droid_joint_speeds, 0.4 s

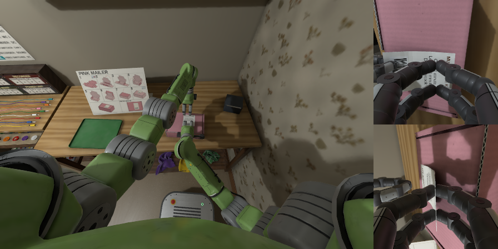R joints -44 -11 17 99 118 75 28, 526 25 104, 84 -1 -55, -55 0 -84, 0, tips 19 -5 145, 18 4 146, -18 5 146, -18 -5 146. L joints -15 54 18 16 139 127 -30, 610 37 121, -24 1 -97, 97 -1 -24, 0, tips 19 6 146, 18 -7 146, -18 -5 146, -18 7 146. Torso joints 745. Base. Camera 103 4 778, 54 4 -84, 7 -100 0

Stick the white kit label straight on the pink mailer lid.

[0.00, 0.00, 0.00, 0.01, 0.00, 0.00, 0.00, 1.00, 0.000, 0.000, 0.000, 0.000, 0.000, 0.000, 0.000, 0.000, 0.000, 0.000, 0.000, 0.000, -0.04, 0.40, -0.73, 0.05, 0.24, -0.39, 0.27, 1.00, 0.000, 0.000, 0.000, 0.000, 0.000, 0.000, 0.000, 0.000, 0.000, 0.000, 0.000, 0.000, 0.000, 0.000, 0.000, 0.000]
